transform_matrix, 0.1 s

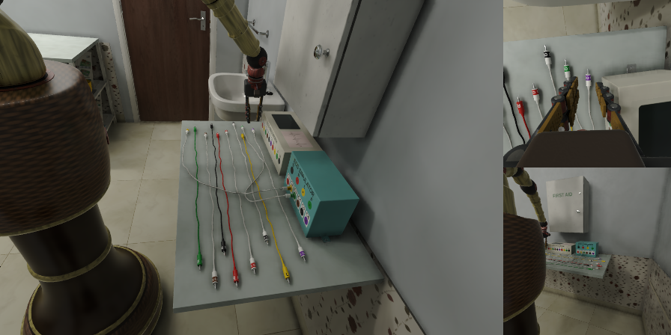R 816 143 82, 13 10 -99, 92 -39 8, 34. Base. Camera 207 -769 604, 46 66 -60, 86 -50 11
matrix: 0.380 0.915 0.133 0.816 0.914 -0.394 0.098 0.143 0.142 0.085 -0.986 0.082; gripper: 0.034
base: 0.000 0.000 0.000

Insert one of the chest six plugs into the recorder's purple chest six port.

matrix: 0.379 0.915 0.140 0.817 0.914 -0.394 0.100 0.142 0.147 0.091 -0.985 0.075; gripper: 0.019
